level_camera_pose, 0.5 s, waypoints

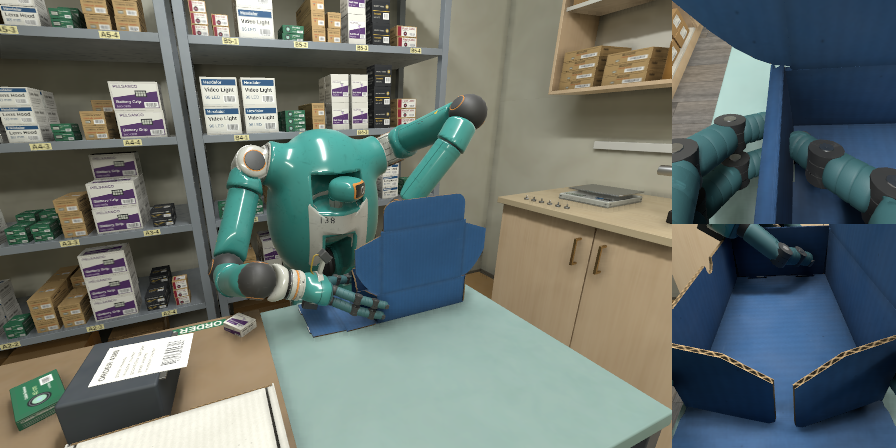R 50 357 622, 89 33 32, 34 -2 -94, 126, tips 0 -75 145, 12 73 146, -12 72 146. L 257 359 664, 37 57 -73, -92 16 -35, 3, tips 0 9 143, 12 -12 145, -12 -9 145. Base. Camera 392, -1 30 95, 100 3 0
R513589406589533532534498406126t500500500i500500500m500500500 L564590416537557427408516465003t500500500i500500500m500500500 B500500500

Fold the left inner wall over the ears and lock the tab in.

R513589405589533532535499406119t500501501i500501499m500495501 L564591416546555431412533467000t500478488i500524487m500520489
